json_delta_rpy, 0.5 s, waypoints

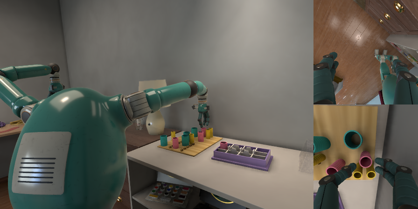R 605 -538 94, 1 -1 -100, 86 -50 2, 43, tips 0 -31 145, 12 29 146, -12 30 146. L 376 379 300, 0 0 -100, 0 -100 0, 126, tips 0 75 145, 12 -74 147, -12 -74 147. Base. Camera -668 -456 404, 98 18 -12, 17 -98 -7

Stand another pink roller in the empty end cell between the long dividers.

{"right": {"position": {"x": -1.2, "y": 0.8, "z": -28.7}, "rotation": {"roll": -0.4, "pitch": -0.3, "yaw": 0.0}, "grip": 0.22, "thumb": {"thumb_x": 0.0, "thumb_y": 8.7, "thumb_z": 0.0}, "index": {"index_x": 0.0, "index_y": -7.1, "index_z": 0.0}, "middle": {"middle_x": 0.0, "middle_y": -8.4, "middle_z": 0.0}}, "left": {"position": {"x": 0.0, "y": -0.1, "z": 0.0}}, "base": {"forward": -0.1, "left": 0.0, "turn_left": 0.0}}
